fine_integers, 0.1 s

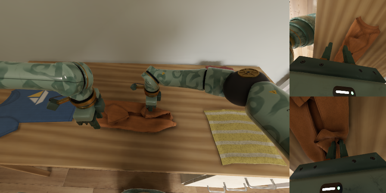R 517 -6 828, -1 0 -100, 100 1 -1, 13. L 359 191 952, -1 0 -100, 100 10 -1, 34. Base. Head 3 50. Camera 148 4 1358, 64 3 -77, 5 -100 0
51696,-595,82763,-22059,-22255,64,1273,35931,19080,95232,-21087,-23214,156,3390,0,0,0,539,8714

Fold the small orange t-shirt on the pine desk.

51740,-585,82810,-22062,-22256,51,773,35932,19079,95234,-21088,-23215,155,3390,-6,-1,0,535,8729
